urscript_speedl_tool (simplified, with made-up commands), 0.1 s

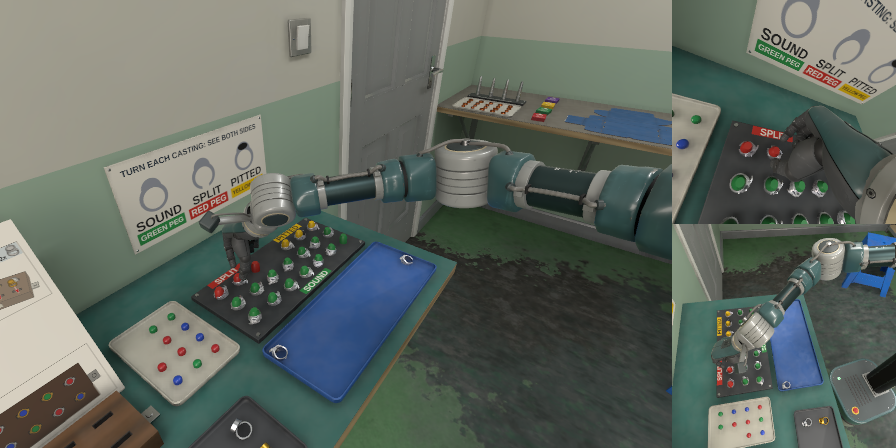R -197 498 591, -11 99 -9, -61 1 79, 18, tips 15 23 125, 15 68 126, 7 43 73, -10 40 65, -22 40 58. Base. Camera 550, 1 55 84, 100 -1 0

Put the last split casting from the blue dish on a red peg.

speedl(in_tool([-0.159, -0.078, -0.056, 0.03, -0.04, -0.47]), a=5)
rq_move(203)
set_thumb([0.000, 0.000, 0.000])
set_index([0.000, 0.000, 0.000])
set_middle([0.000, 0.000, 0.000])
set_ring([0.000, 0.000, 0.000])
set_little([0.000, 0.000, 0.000])
set_base([0.000, 0.000, 0.00])
